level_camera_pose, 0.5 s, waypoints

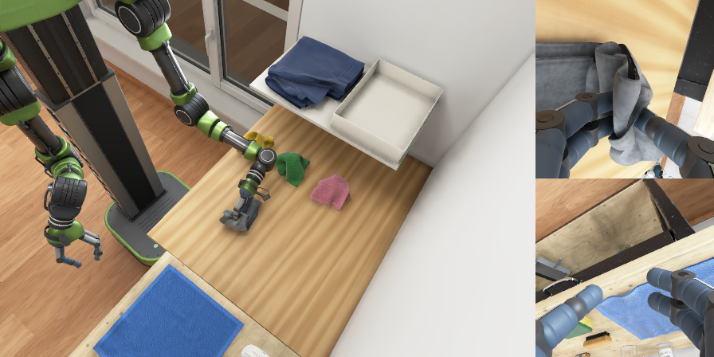R -485 1010 318, 24 91 -34, 86 -4 51, 37, tips 0 -27 146, 12 27 146, -12 27 146. L -53 1171 544, -35 70 -62, -34 -71 -61, 6, tips 0 12 145, 12 -11 146, -12 -10 147. Base. Camera 1241, 4 85 52, 100 -5 0
R379752330524591466586496551037t500500500i500500500m500500500 L487793386465570438466429439006t500500500i500500500m500500500 B500500500

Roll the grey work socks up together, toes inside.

L490797391461561431470421447000t500468481i500526487m500525486
